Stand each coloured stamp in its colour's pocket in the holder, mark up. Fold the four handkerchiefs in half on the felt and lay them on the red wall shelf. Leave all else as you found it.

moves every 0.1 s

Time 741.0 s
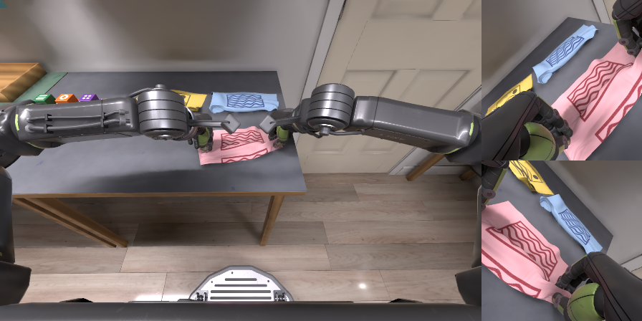C552 R526596341499600503470496595000t517545622i521559626m504557625r487551621l472553610e608556295 L477595335500600501490501401000t514456623i522449626m503450625r487449622l472447610e398552300 E500552

Lt500498499i500501500m500499501
L500498499t500502500i501498501m500497501r500498500l500498500
L500496499501500500500t500511501i500491501m499490502r500493500l500493500
L500494498t500515501i500487501m500488501r500488500l500489500
L500493498t501511501i500490500m500491500r500492500l500492500
L500493498t501513500i499487499m501489499r501490500l501490500
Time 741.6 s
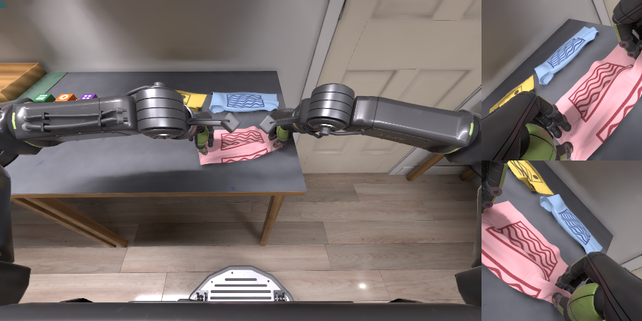C552 R526596341499600503470496595000t517545622i521559626m504557625r487551621l472553610e608556295 L477593335500600502490502401016t514469624i523437627m503438626r487439622l472437610e398551300 E500552

L500494497t501506500i499494499m501493499r500493500l501492500
L501496495t500512500i499488499m501487499r500489500l500489500
L501498494t500506500i499495500m500494500l500492500
L500499494t501509501i499491500m500491500r500489500l500489500
L500499496
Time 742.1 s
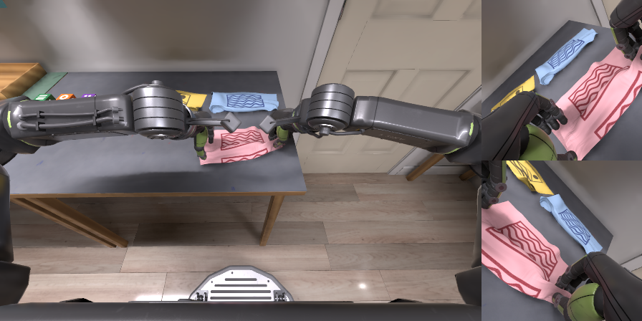C552 R526596341499600503470496595000t517545622i521559626m504557625r487551621l472553610e608556295 L477592333500600502490502401041t514481624i521425626m504425625r487426622l472423610e398550300 E500552

hold
Lt500502500
hold
hold
L500501498t500499500i500501500m500501500r500501500l500501500
L500504497t500498500r500503500l500503500
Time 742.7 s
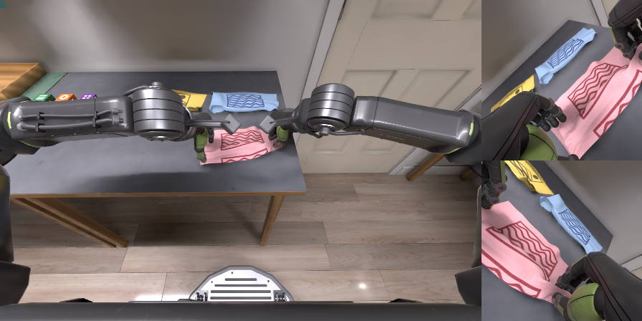C552 R526596341499600503470496595000t517545622i521559626m504557625r487551621l472553610e608556295 L477593332500600502490502401049t515485625i521421626m504421625r487421622l473419610e398551300 E500552

L501507496501500500500t500493499i500503499
L501508496t500499500i500501500
L500510497t500495500i500503500m500502500
L500510498t500502500i500501500
L500508499t500501500
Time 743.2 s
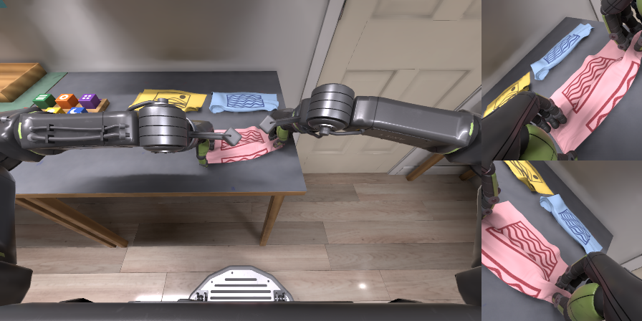C552 R526596341499600503470496595000t517545622i521559626m504557625r487551621l472553610e608556295 L477598331500600503490503401042t515481624i521424625m504424625r487423622l473421610e398554300 E500552

L500505499
L500502499
L500500499
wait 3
L500500499
L500501499
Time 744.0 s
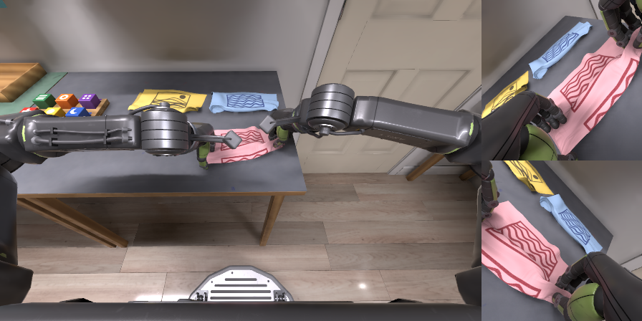C552 R526596341499600503470496595000t517545622i521559626m504557625r487551621l472553610e608556295 L477599331500600503490503401043t515482624i521424625m504424625r487423622l473421610e399555300 E500552

L500502499
hold
L500501499
L499502499
hold
hold
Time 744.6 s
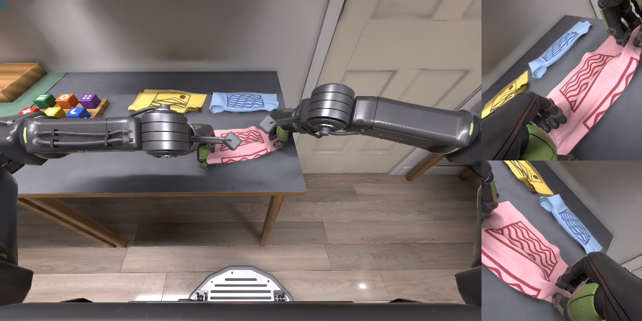C551 R526596341499600503470496595000t517545622i521559626m504557625r487551621l472553610e608556295 L477600331500600503490503401043t515482624i521424625m504424625r487423622l473421610e398555300 E500552

hold
L500501500t500497500i500501500m500501500r500506500l500506500
Lt500492499i500504499m500502499
Lt501487498i500507499m500504499
Lr500502500
Lt501484496i500507499m500505499r500502500l500502500
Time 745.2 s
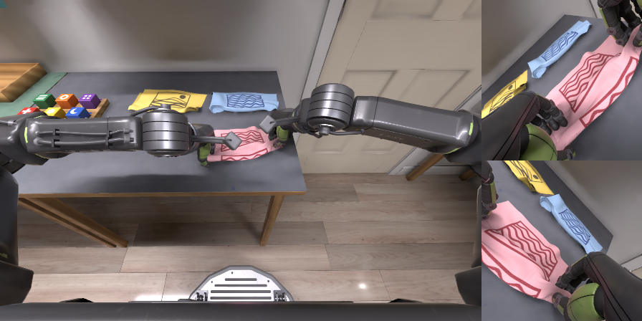C552 R526596341499600503470496595000t517545622i521559626m504557625r487551621l472553610e608556295 L477600331500600502490502401028t516472623i521431624m504427624r487430622l472427610e398555300 E500552

Lt500491499m500504500r500503500l500504500
L500500498t500498500i500502500r500504500
L500501498t499504502i500500501m500502501r500504500l500504500
Lt499505502r500504500l500504500
Lt500505502i500499501
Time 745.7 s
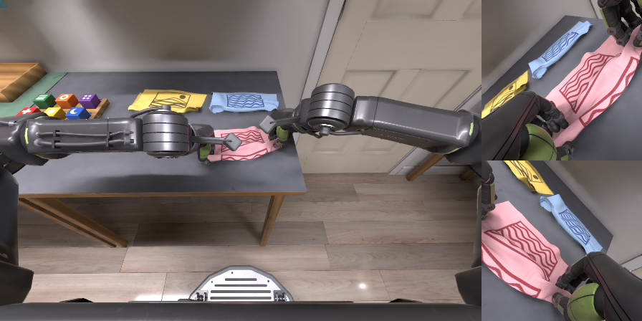C552 R526596341499600503470496595000t517545622i521559626m504557625r487551621l472553610e608556295 L477600331500600503490503401020t516468623i521434625m504431625r487435622l472433610e398556300 E500552

Lm500502500r500502500l500503499
Lt500504501r500502500
Lr500501500
Lt499506501i500498500m500500501r500497500l500496500
Lt499509501i500496500m500498500r500493500l500492501
Lr500492500l500492500
Lt500509501m500497500
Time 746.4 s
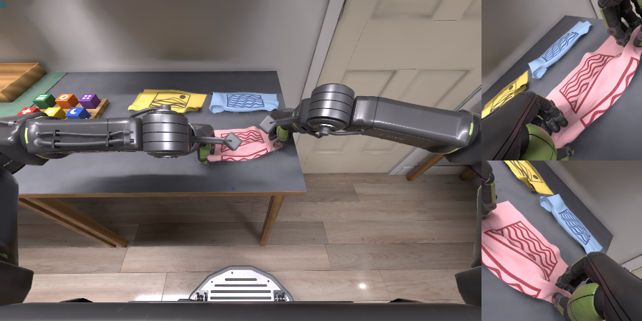C552 R526596341499600503470496595000t517545622i521559626m504557625r487551621l472553610e608556295 L477600331500600503490503401025t515470623i521430625m504431625r487430622l472428609e398556300 E500552

Lt500510502m500497501
L499501498t500507502i500501501m500500501r500501500l500501500
Lt500501501r500505500l500505500
Lt500495500i500503500m500501500
Lt500493499i500504499m500503500r500505500l500505500
Lt500491498i500505498m500504499
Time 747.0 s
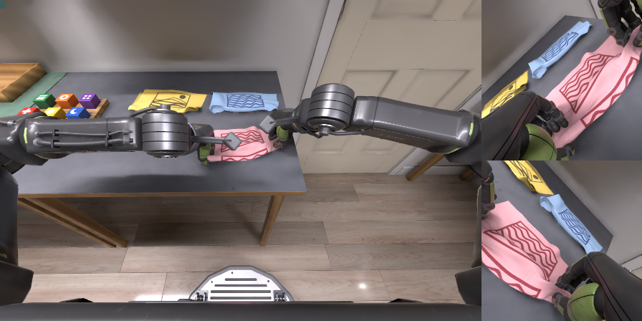C551 R526596341499600503470496595000t517545622i521559626m504557625r487551621l472553610e608556295 L477600331500600503490503401024t515470624i521432625m504430625r487434622l472432609e398555300 E500552

Lt500493498r500503500l500503500
Lt501491497i500505499m500504499
Lt501493498
Lt501487495i500507498m500505499r500501500
Lt501486495i500509498m500506499r500501500l501501500
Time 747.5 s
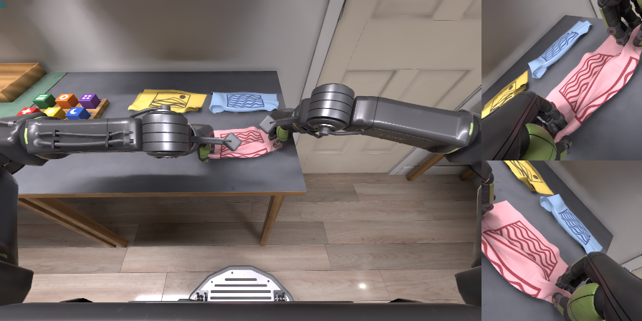C552 R526596341499600503470496595000t517545622i521559626m504557625r487551621l472553610e608556295 L477600331500600503490503401006t517458620i521439624m504435624r488437622l472435609e398556300 E500552

L500501499t500490496i500507498r500502500l501502500
L500501499t500495499i500505499r500502500
Lt499498500i500504499r500503500l500503500
Lt499501501i500502500m500501501
Lt500493497i500507498m500503499r500502500
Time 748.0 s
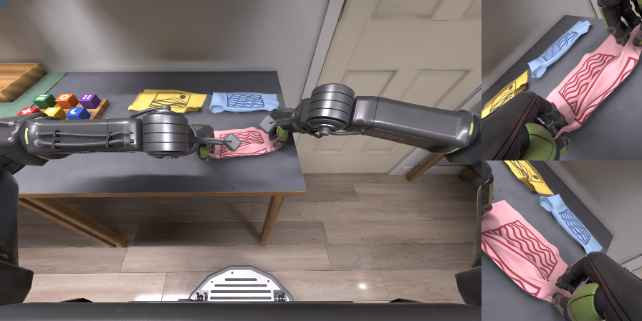C551 R526596341499600503470496595000t517545622i521559626m504557625r487551621l472553610e608556295 L477600331500600503490503401000t517454620i521440624m504439624r488441622l473439609e398556300 E500552

Lt501485493i499512496m501506498l500501500
Lt501484492r500501500l500501500
Li499512496r500501500
Lt501484492m500505498l500501500
Li500513495m500506498r500501500
Lt502483492l500501500
Li500514495r500501500
hold
Lm500506498r500501500l500501500
hold
R500498499
R500497499 L500500499m500507498
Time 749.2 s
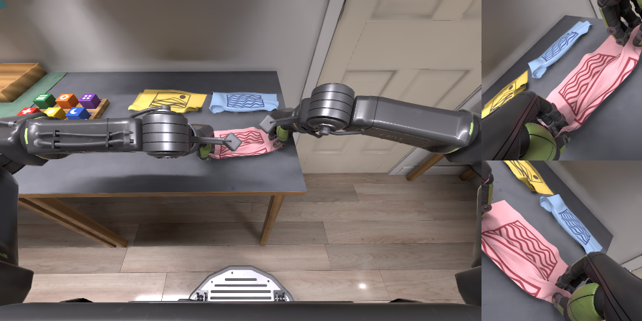C551 R526596341499600503470496595000t517545622i521559626m504557625r487551621l472553610e608556295 L477600331500600503490503401000t517454620i521440624m504440624r488443622l472441609e398556300 E500552

R500496500 L500497500500500500500
R500494500 L499494500i499515495
R500491499501501500500 L499490500t501482491r500501500l500501500
R500490498 L500487500501500500500i499516494
R500489498 L500485501m500506497r500502500
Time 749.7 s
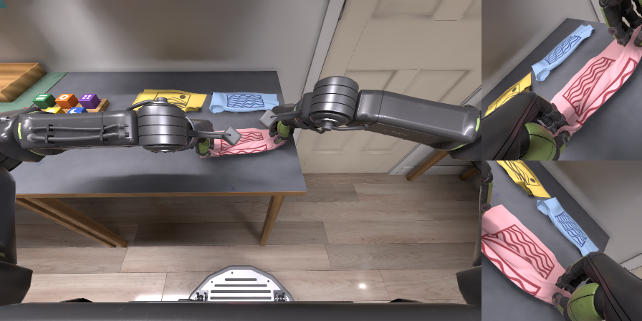C552 R526592341499600504471496596000t517545622i521559626m504557625r487551621l472553610e608554295 L477596332500600504490504401000t517452620i521439625m504443624r488444622l472442609e398554300 E500552

R500488499 L500485501501500500500i499517494l500501500
R500487500501500500500 L500485502502501499500
R500486501502501500500 L499484504
R500484501502501500500 L499483505502501500500t501482491
R500483501502502501500 L499481507502502500500
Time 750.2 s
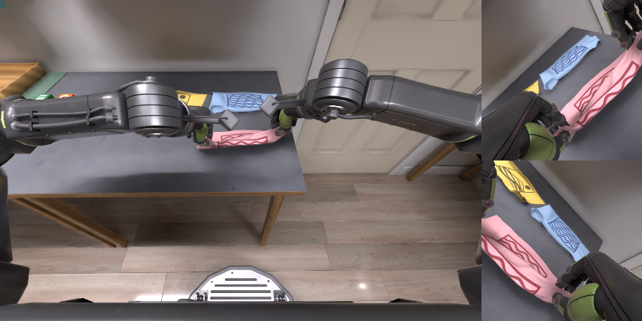C552 R526585342499600507472493596000t517545622i521559626m504557625r487551621l472553610e607551295 L477588334501600507488507401000t517452620i521439625m504444624r488445622l472443609e398550300 E500552

R501482502502502501500 L499480508502502500500m501505498l500501500
R501481502502502501500 L499480508503502500500i499518493r500501500
R500480502503502500500 L499480508503503499500t501482491
R500479502503502500500 L499479508503503499500m500506498e498489497
R500478502502502501500 L499478508503502500500
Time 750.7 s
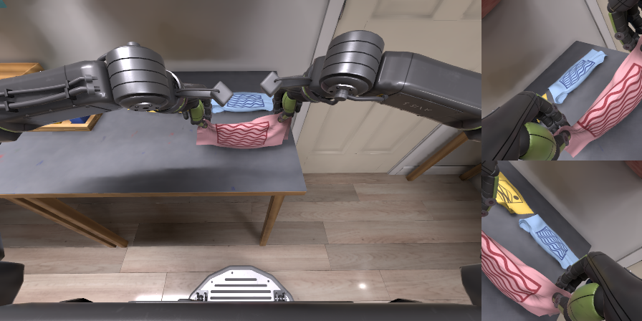C552 R526576343498599511476489596000t517545622i521559626m504557625r487551621l472553610e607546296 L477578339502599511484511402000t518452620i522439626m504443624r488446622l472444609e397545298 E500552

R500477501502501501500 L500476507503502500500
R500476501503501500500 L500475507502502499500
R500475501503502500500 L499475507502501499500
R500476500 L499476506502501500500
R500479500502501501500 L500478505502502500500
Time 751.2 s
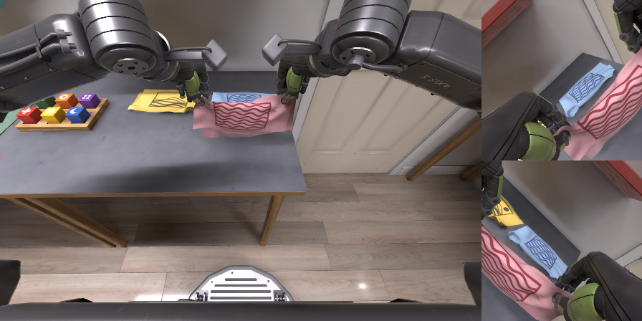C552 R526562344497599515479485596000t517545622i521559626m504557625r487551621l472553610e605541296 L476564344503599515480515403000t518452620i522439626m504444624r488446622l472444609e397540298 E500552

R500483500 L500483504502501500500
R500488500501501500500 L500489502
R500494499 L500493500
R500497499
hold
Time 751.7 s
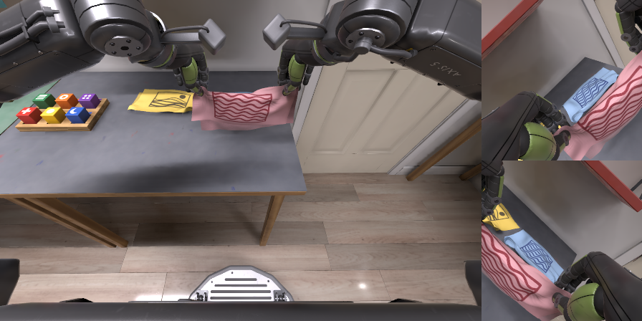C552 R526558345497599517480483596000t517545622i521559626m504557625r487551621l472553610e604538297 L476560345503599516480517403000t518452620i522439626m504444624r488446622l472444609e398538298 E500552

R500499499
hold
hold
hold
R500500499
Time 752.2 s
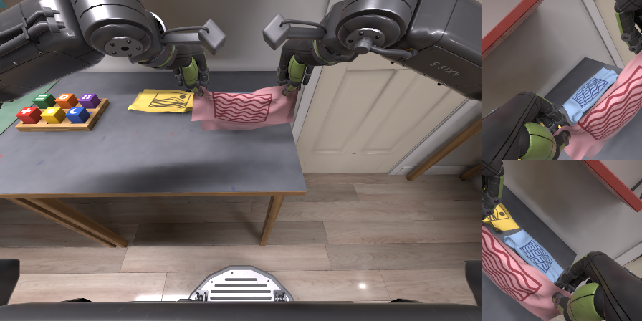C552 R526558345497599517480483596000t517545622i521559626m504557625r487551621l472553610e604538297 L476560345503599516480517403000t518452620i522439626m504444624r488446622l472444609e398538298 E500552

hold
hold
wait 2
R500496499e501496499 L500497499e498495499
R500491499e501491499 L500492499e498491498
R500486499e500487500 L500485499e499488499
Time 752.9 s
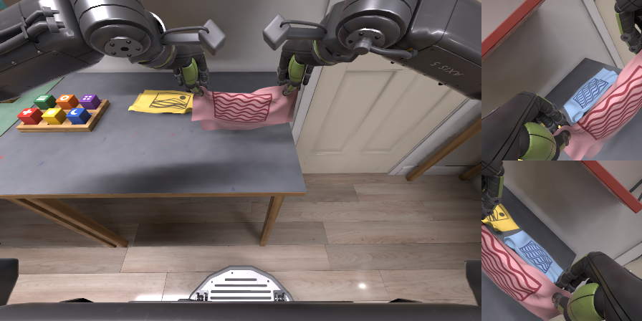C552 R526558345497599517480483596000t517545622i521559626m504557625r487551621l472553610e605537296 L476560345503599516480517403000t518452620i522439626m504444624r488446622l472444609e398537298 E500552

R500481499e500485500 L500481499e499485501
R500476500e500480500 L500476500e500480500
R500480499e500482500 L500480500e500482500
R500482499e500484500 L500482499e499484500
R500482499e500484500 L500482498e499484500
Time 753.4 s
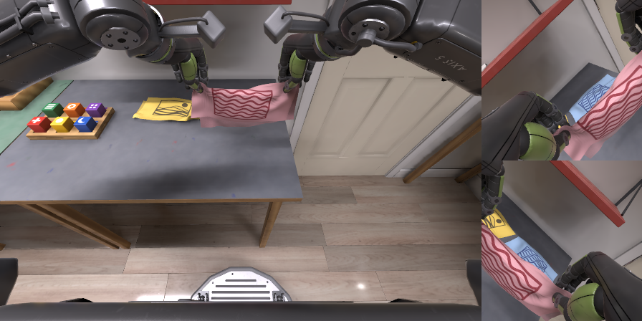C552 R527556345497599517480483596000t517545622i521559626m504557625r487551621l472553610e604537296 L476558345503599516480517403000t518452620i522439626m504444624r488446622l472444609e398536298 E500552

R500482499e500484500 L500482499e499484500
R500484498e500485500 L500484499e499485500
R500484499e500485500 L500484499e499485500
R500484499e500485500 L500484499e499485500
R500484499e500485500 L500484499e499486500
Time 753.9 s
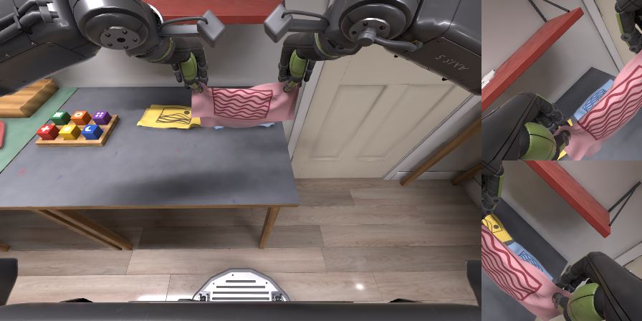C552 R527556345497599517480483596000t517545622i521559626m504557625r487551621l472553610e604537296 L476558345503599516480517403000t518452620i522439626m504444624r488446622l472444609e398536298 E500552

R500485499e500486500 L500484499e499486500
R500485499e500486500 L500485498e499486500
R500483499e500485500 L500483498e499485500
R500483499e500485500 L500483499e499485501
R500481498e500483500 L500481499e499483500
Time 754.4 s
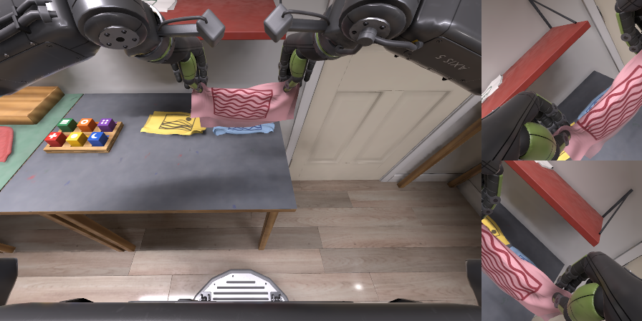C552 R527556345497599517480483596000t517545622i521559626m504557625r487551621l472553610e604537296 L476558345503599516480517403000t518452620i522439626m504444624r488446622l472444609e398536298 E500552

R500483498e500484500 L500483499e499484500
R500484499e500485500 L500484499e499485500
R500484499e500485500 L500484499e499486500
R500484499e500485500 L500484499e499486500
R500483499e500485500 L500483499e499485501
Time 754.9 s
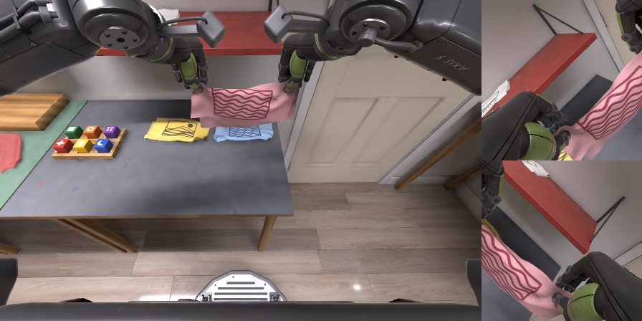C552 R527556345497599517480483596000t517545622i521559626m504557625r487551621l472553610e604537296 L476558345503599516480517403000t518452620i522439626m504444624r488446622l472444609e398536298 E500552

R500481499e500483501 L500482498e499483500
R500480499e500481500 L500480498e499482500
R500482498e500483500 L500482499e499484500
R500487498e501486500 L500486499e499486500
R500493499e501491500 L500493499e498491500
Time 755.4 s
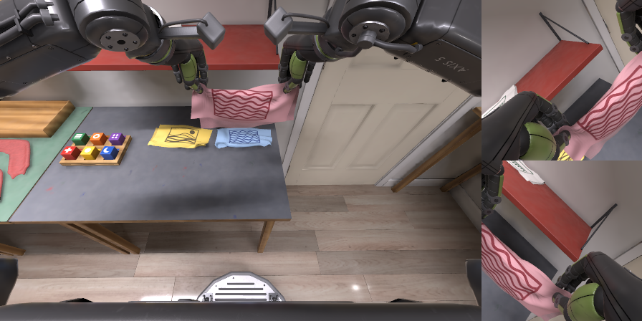C552 R527557345497599517480483596000t517545622i521559626m504557625r487551621l472553610e605537296 L476558345503599516480517403000t518452620i522439626m504444624r488446622l472444609e398537298 E500552

R500497499
hold
L500498498
hold
hold
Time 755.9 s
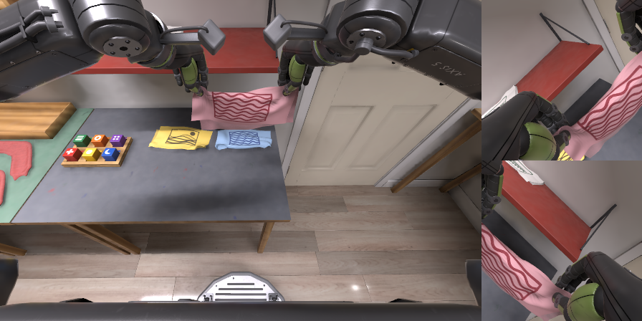C552 R527558345497599517480483596000t517545622i521559626m504557625r487551621l472553610e605538296 L476560344503599516480517403000t518452620i522439626m504444624r488446622l472444609e398537298 E500552

hold
R501496499501500500500 L501496499
R503492499 L503492499501500499500
R506485499502500500500 L506485499502501499500
R509480500502500501500 L509479499503501500500
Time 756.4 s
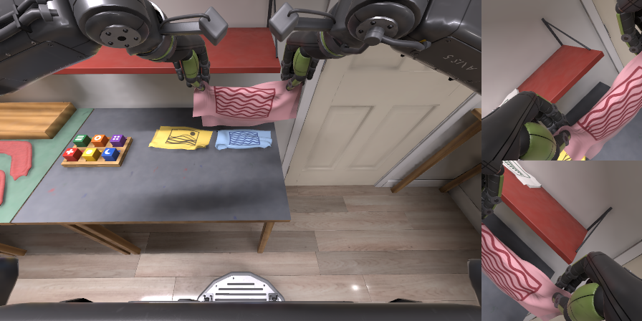C552 R528554345497598519480481596000t517545622i521559626m504557625r487551621l472553610e606536295 L478555345504598518479519404000t518452620i522439626m504444624r488446622l472444609e399536298 E500552

R512474500503500501500 L511474499503500500500
R513470500503500501500 L513470500503500499500
R514469500503500501500 L513469500504500499500t501482490
R514469501504500501500 L513469500504500499500
R513469501504500501500 L513469500504500499500
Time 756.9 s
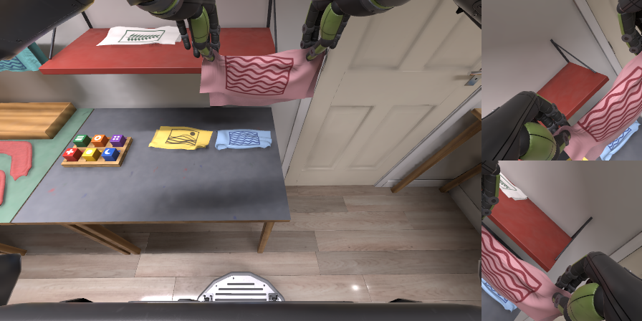C552 R536538346495597525480475595000t517545621i521560626m504557625r487551621l472553610e609532291 L485539346506597524480525405000t518452620i522439626m504444624r488446622l472444609e406528301 E500552

R512469501504500501500 L513468501504500499500e515481502
R513469501505500501500 L513468501505500499500i498519493
R513470502505500501500 L512470501505500499500
R511474502504500500500 L511474501504500499500
R508477501503500500500 L509478501503500499500l500501500
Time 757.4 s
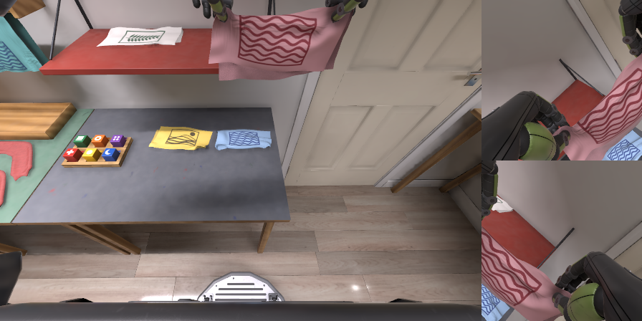C552 R542523348493595532480467592000t517545621i521560626m504557625r487551621l472553610e610528288 L492524347507595532480533408000t518452620i521439626m504444624r488446622l472444609e414519302 E500552

R505483500503500500500 L505484500503500500500t501481490m501506497
R503490500 L502490499
R501495499 L501495499501500499500
hold
hold
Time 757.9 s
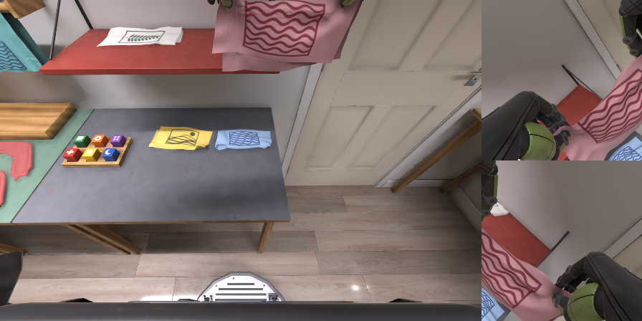C552 R544520348493594534480466592000t517546621i521560626m504557625r487551621l472553610e610527287 L493521348508594534480535408000t518452620i521438626m504444624r488446622l472445609e417517302 E500552

hold
Lr500501500
hold
R498498498 L498499498
hold
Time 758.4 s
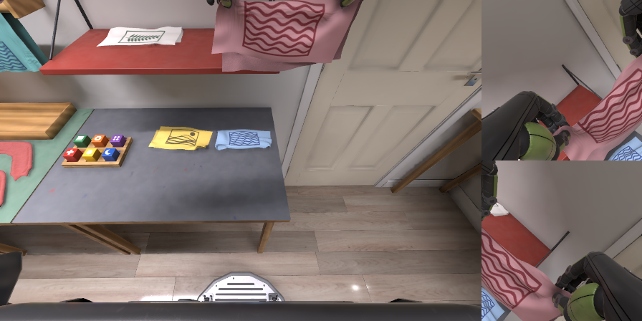C552 R544519348493594534480465592000t517546621i521560626m504557625r487551621l472553610e610527287 L493521348508594534480535408000t518452620i521438626m504444624r488447622l472445609e416517301 E500552

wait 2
R499499499 E500499
E497486
E493459
E488431
E486415
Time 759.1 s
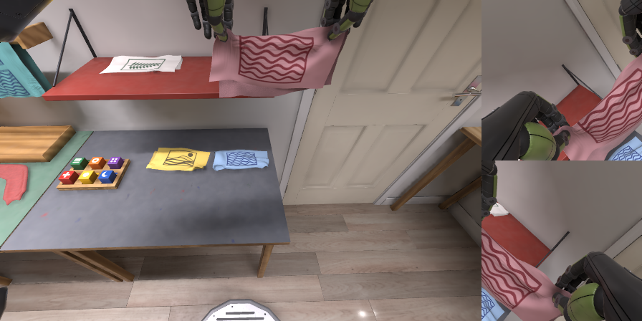C544 R541522347492594534478465591000t517546621i521560626m504557625r487551621l472553610e609529288 L490524346507594534483535408000t518452620i521438626m504444624r488447622l472445609e414520297 E499544

E487422
E491448
hold
hold
hold
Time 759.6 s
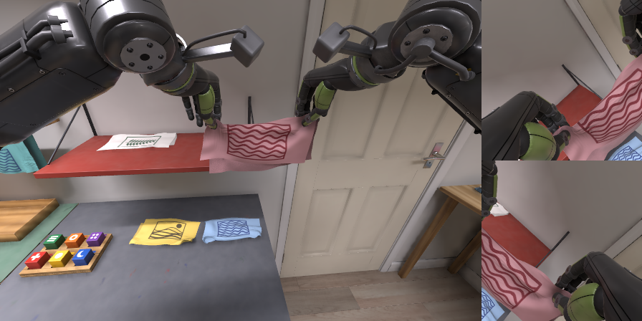C528 R535528347491594533474465590000t517546621i521560626m504557625r487551621l472553610e606535291 L485530343505594534487535407000t518452620i521438626m504444624r488447622l472445609e411526291 E496528

hold
hold
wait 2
B505505500
B515514500
R496499501500500500500 B525524501
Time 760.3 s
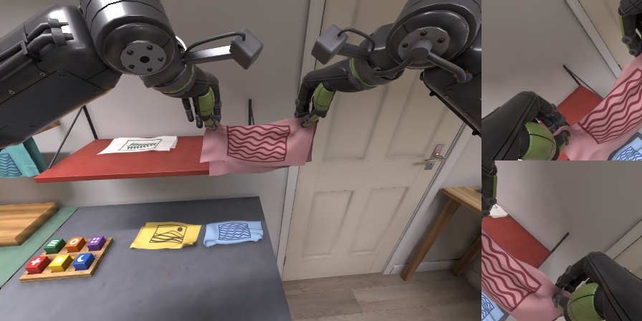C527 R534528347490594534474465590000t517546621i521560626m504557625r487551621l472553610e605536292 L484529343505594535487535407000t518452620i521438626m504444624r488447622l472445609e410526292 E496528

B533532501
B539538501
B543541501
B544541501
B541539501
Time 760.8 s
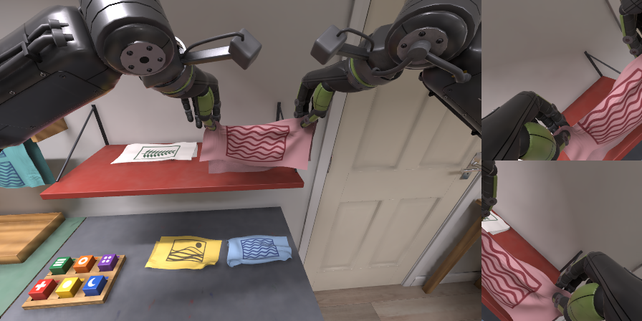C528 R535528347491594533474466590000t517546621i521560626m504557625r487551621l472553610e609535288 L484530343505594534487535407000t518452620i521438626m504444624r488447622l472445609e414526288 E496528

B536535501
B530529501
B521520501
B511511501
L504498496
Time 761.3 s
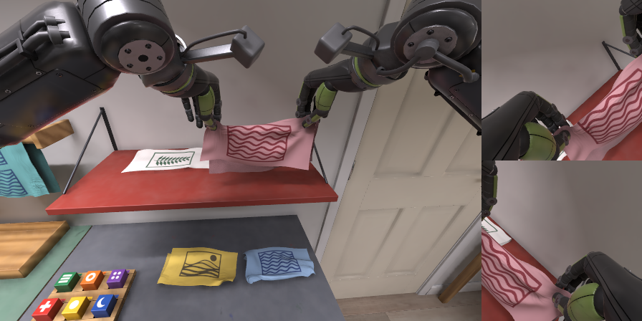C528 R535528345491594533473466590000t517546621i521560626m504557625r487551621l472553610e608535289 L485530342506594534487535407000t518452620i521438626m504444624r488447622l472445609e413525289 E496528

hold
L503498497500500501500
L499500501
hold
hold
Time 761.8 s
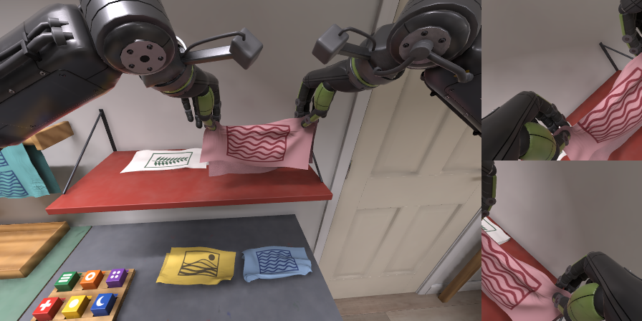C527 R535528347490594533474465590000t517546621i521560626m504557625r487551621l472553610e605536291 L484530343505594534487534407000t518452620i521438626m504444624r488447622l472445609e411526291 E496528

hold
hold
hold
hold
hold
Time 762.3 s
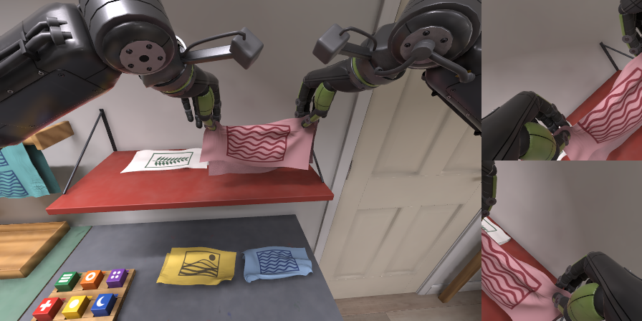C528 R535528346490594533474465590000t517546621i521560626m504557625r487551621l472553610e606536291 L484530342505594534487535407000t518452620i521438626m504444624r488447622l472445609e411526291 E496528

hold
R499501502 L499501502
R500503504 L500503504
R502506507 L502506508
R504508511 L504508512
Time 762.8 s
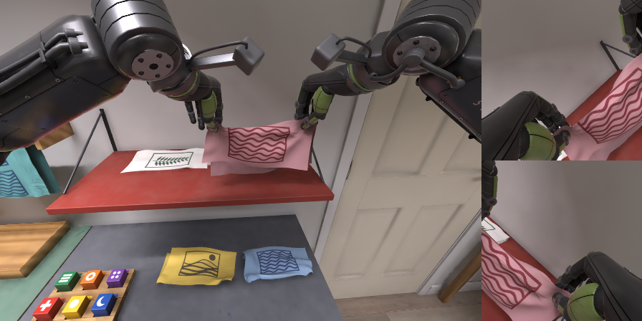C528 R536530349491594533474465590000t517546621i521560626m504557625r487551621l472553610e606537291 L485532346505594534487534407000t518452620i521438626m504444624r488447622l472445609e412527292 E496528

R506511515 L506510515
R506512517 L506512517
R505512517500501500500 L505511518
R502511516 L503510517
R500510515 L500510515
